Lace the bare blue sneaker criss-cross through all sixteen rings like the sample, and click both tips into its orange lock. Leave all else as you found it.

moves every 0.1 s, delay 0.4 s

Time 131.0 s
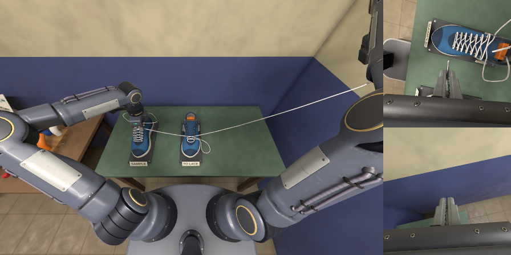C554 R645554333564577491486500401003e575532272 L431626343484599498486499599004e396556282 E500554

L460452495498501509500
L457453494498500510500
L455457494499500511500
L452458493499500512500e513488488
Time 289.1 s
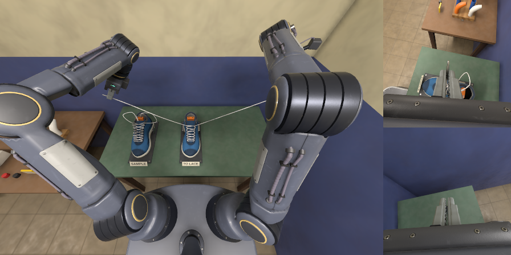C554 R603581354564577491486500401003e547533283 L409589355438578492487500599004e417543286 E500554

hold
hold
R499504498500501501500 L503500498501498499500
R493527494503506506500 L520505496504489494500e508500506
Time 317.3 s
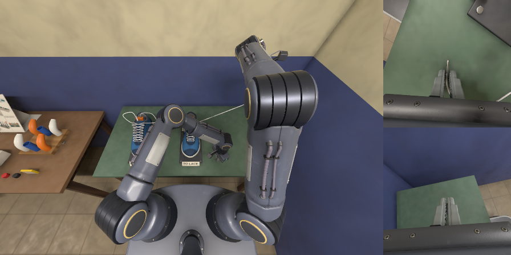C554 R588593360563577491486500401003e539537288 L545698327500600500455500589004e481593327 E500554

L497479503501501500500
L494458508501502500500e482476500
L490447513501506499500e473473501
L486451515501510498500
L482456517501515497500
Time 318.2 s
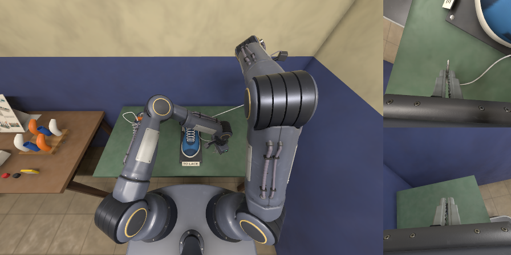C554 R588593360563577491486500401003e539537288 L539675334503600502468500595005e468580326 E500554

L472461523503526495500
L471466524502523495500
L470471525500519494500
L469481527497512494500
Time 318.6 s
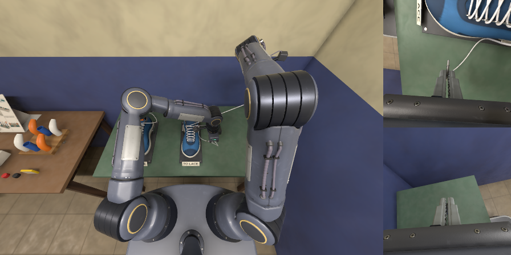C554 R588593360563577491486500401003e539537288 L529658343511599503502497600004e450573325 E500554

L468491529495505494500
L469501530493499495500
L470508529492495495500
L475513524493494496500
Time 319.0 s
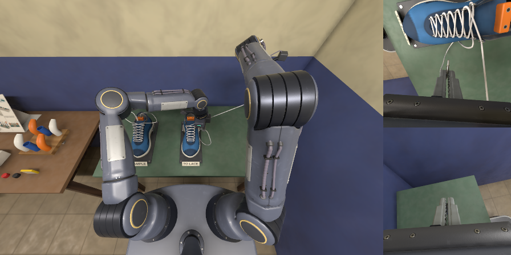C554 R588593360563577491486500401003e539537288 L515646356521598497529496596004e435574324 E500554

L481515517495496497500e491521505
L489516509497498498500e495519505
L494516504
L498510501500499500500
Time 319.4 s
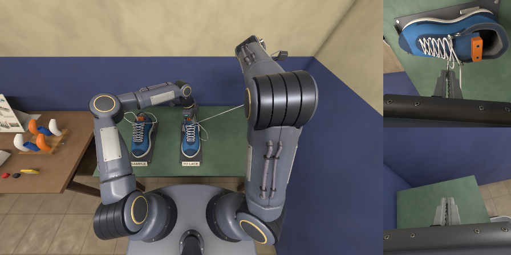C554 R588593360563577491486500401003e539537288 L504649366527596489524504597004e427581325 E500554

hold
hold
hold
hold
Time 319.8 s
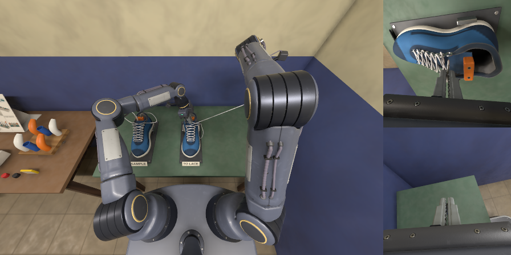C554 R588593360563577491486500401003e539537288 L501655369529595487522506597004e425587326 E500554

hold
hold
hold
L498500499
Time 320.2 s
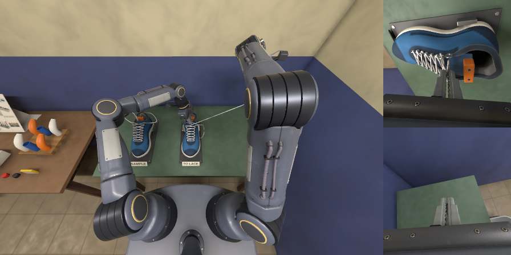C554 R588593360563577491486500401003e539537288 L501655369529595487522507597004e425587326 E500554

L496501500500500501500
L494502500
L494501500
L493502500499499501500
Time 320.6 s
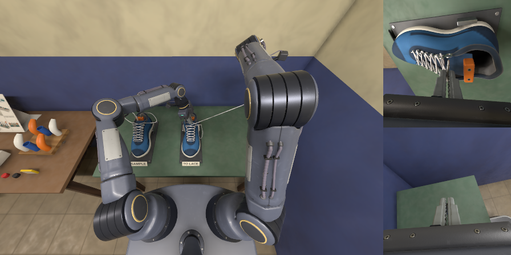C554 R588593360563577491486500401003e539537288 L501655369529595487522507597004e425587326 E500554

L493502500497498502500
L493502501497498503500
L494501501497498503500
L496501500
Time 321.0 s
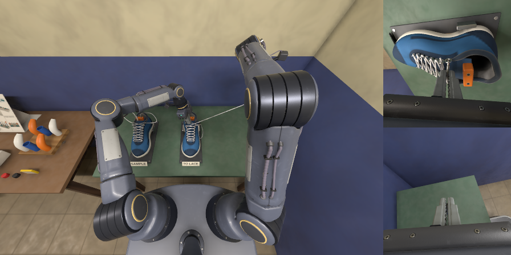C554 R588593360563577491486500401003e539537288 L498656370528595486520508598004e424587326 E500554

L498500499500499501500
hold
hold
hold
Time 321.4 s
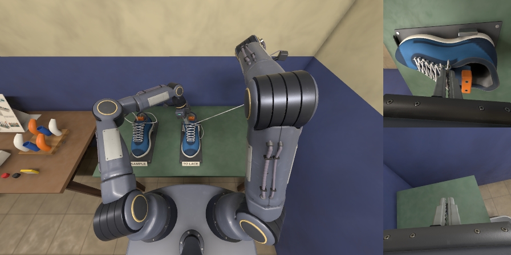C554 R588593360563577491486500401003e539537288 L496657370525595483518512598004e425587326 E500554

L501499499500500500510
L501499499500500500509
hold
hold
hold
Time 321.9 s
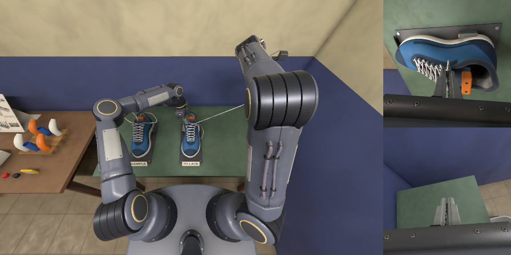C554 R588593360563577491486500401003e539537288 L496657370525596484517512598004e425587326 E500554

L500495500
L501490500
L501486501
L499486500501500500500
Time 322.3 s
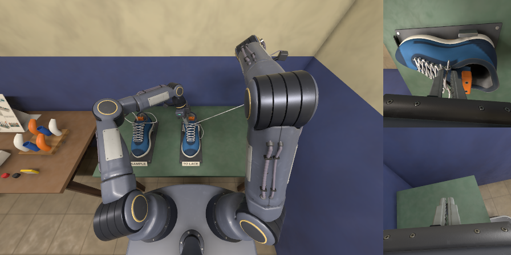C554 R588593360563577491486500401003e539537288 L496657370525595484518512598013e425587326 E500554

L492492500509497501500
L484500498518493501500e473480482
L478505497523492502500e468476476
L480504497522493501500
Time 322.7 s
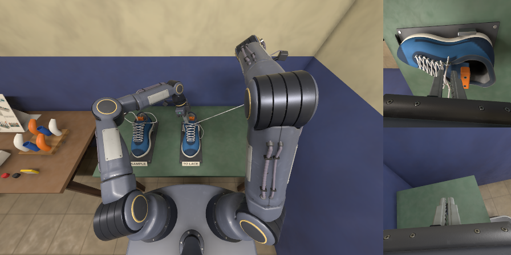C554 R588593360563577491486500401003e539537288 L495652371525596485517510598013e426585326 E500554

L488502498514496501500
R501500499
hold
hold
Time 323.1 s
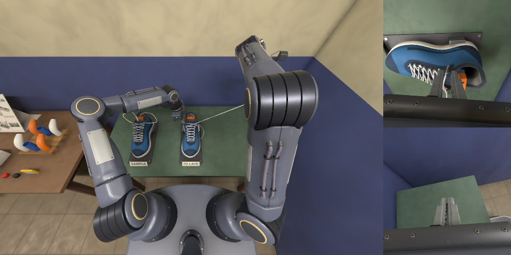C554 R588593360563577491486500401003e539537288 L488654371523596517507481598013e415575317 E500554

L502506500500502500500
L503511502500503500500
L503512502
L503508501500501500500
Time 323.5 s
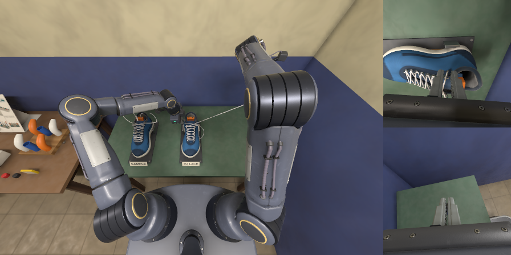C554 R588593360563577491486500401003e539537288 L487654371522596519507479598013e414573315 E500554

L502505500
L501502500
hold
hold
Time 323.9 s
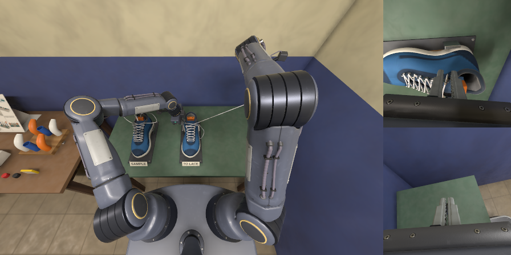C554 R588593360563577491486500401003e539537288 L488659372523596518510480597013e415576317 E500554

L500500499500500500487
hold
hold
hold
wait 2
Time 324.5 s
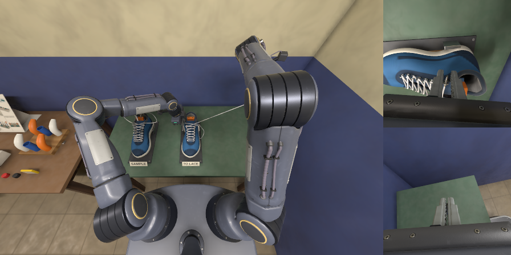C554 R588593360563577491486500401003e539537288 L488659372523596518510480597013e415577318 E500554

hold
hold
L490500498500498500500
L479501497499496501500
L473505492497490502500
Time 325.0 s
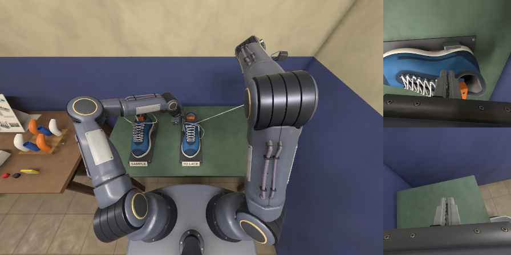C554 R588593360563577491486500401003e539537288 L488659372523596518509480597003e415577318 E500554

L475509485495485503500
L478514479493480504500e497494495
L479517476491476505500e500495497
L480520472490473506500e503495499
L480520471490472506500
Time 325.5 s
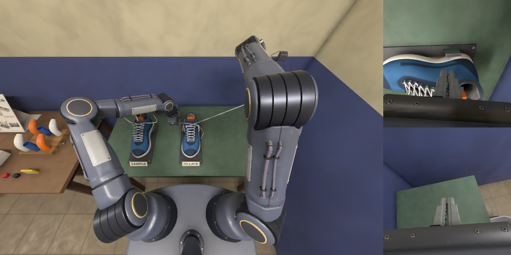C554 R588593360563577491486500401003e539537288 L480661370520597517500483598003e412574314 E500554

L478523469491475505500
L475525469493479504500
L472528469495484503500
L471530471496489502500
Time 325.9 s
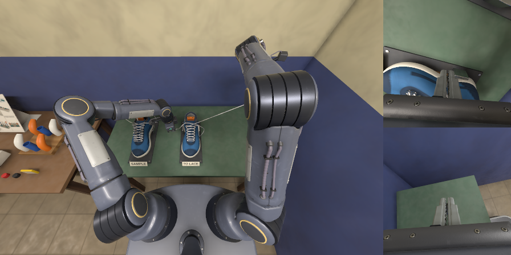C554 R588593360563577491486500401003e539537288 L472668360508599510467493594003e412572313 E500554

L473532476
L480532483499498501500e489517502
L494531494
L506528503
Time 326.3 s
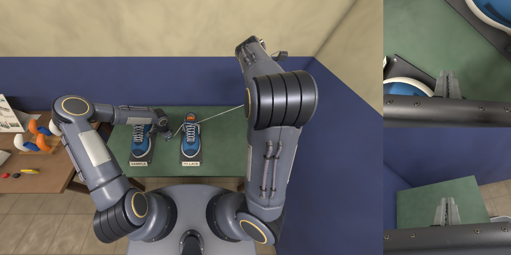C554 R588593360563577491486500401003e539537288 L461680348501600502442499581003e409572312 E500554

L508519505
L504511502500500500517
L500504499
hold
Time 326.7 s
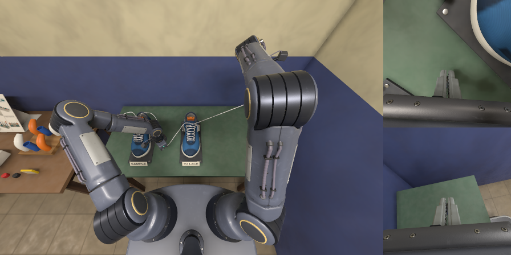C554 R588593360563577491486500401003e539537288 L455693343500600500439500579003e408580315 E500554

hold
L502499500
L506499504
L511499507
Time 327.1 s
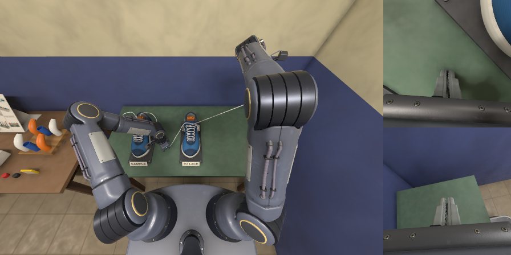C554 R588593360563577491486500401003e539537288 L456697344500600499439500579016e409582317 E500554

L514499510
L514499509
L509499505
hold
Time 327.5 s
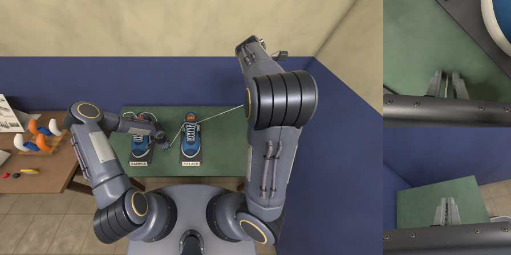C554 R588593360563577491486500401003e539537288 L458697345500600500439500579020e411583318 E500554

hold
hold
hold
hold
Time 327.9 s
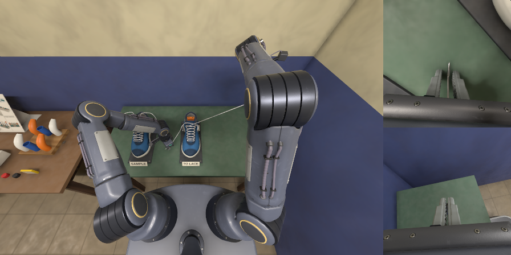C554 R588593360563577491486500401003e539537288 L462697348500600499439500579020e413584320 E500554

L500500502501498500500
L501500504501496500500
L501501503500496500500
L501502501500498500500
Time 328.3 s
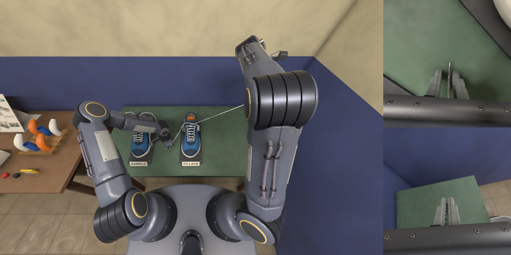C554 R588593360563577491486500401003e539537288 L462697348500600499439500579020e413584320 E500554

hold
hold
L500501499500500500481
hold
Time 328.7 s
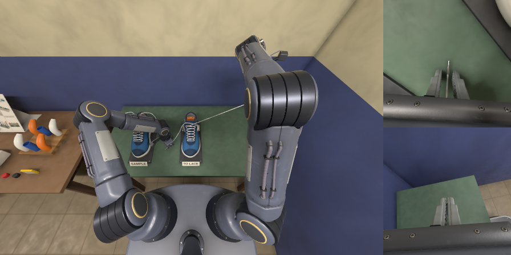C554 R588593360563577491486500401003e539537288 L462698349500600500436500577020e414584320 E500554

hold
hold
hold
hold
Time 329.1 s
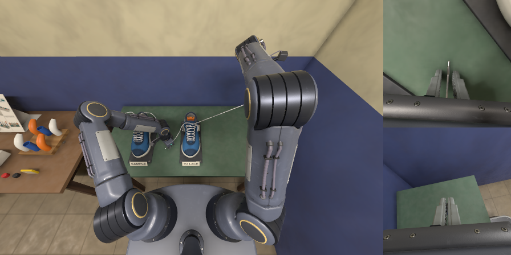C554 R588593360563577491486500401003e539537288 L462698349500600500436500577020e414584321 E500554

hold
hold
hold
hold
